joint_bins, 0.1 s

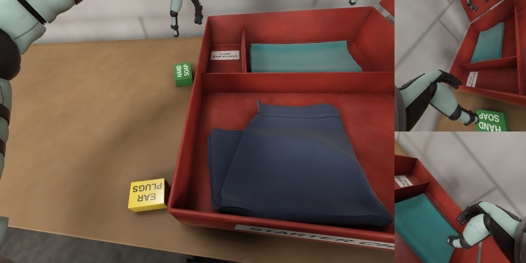R joints 132 39 -102 34 134 -71 29, 789 -143 1006, 3 1 -100, 97 23 4, 36, tips 13 15 104, 18 63 105, 3 64 105. L joints 116 63 -75 68 120 -76 25, 722 210 963, 0 0 -100, -88 48 0, 68, tips 13 1 104, 18 -79 105, 4 -80 106. Torso joints 93. Base. Head 17 34. Camera 259 27 1173, 54 24 -81, 28 -96 -10

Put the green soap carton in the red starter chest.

128 128 128 128 128 128 128 114 128 128 128 128 128 128 128 128 128 124 128 134 124 136 124 110 216 128 128 128 128 128 128 128 128 128 128 128 128 128 128 128
